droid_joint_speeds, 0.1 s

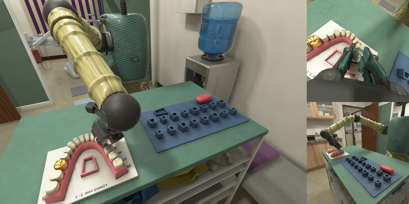R joints 115 19 27 59 -41 -107 -6, 831 -351 108, -62 -22 -75, -32 95 -1, 22. Torso joints 604. Base. Camera 1250 -351 478, -76 36 -54, 44 90 -2

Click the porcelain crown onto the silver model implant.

[-0.04, -0.01, -0.01, 0.00, 0.00, 0.04, 0.01, 0.88, 0.000, 0.000, 0.000, 0.00]
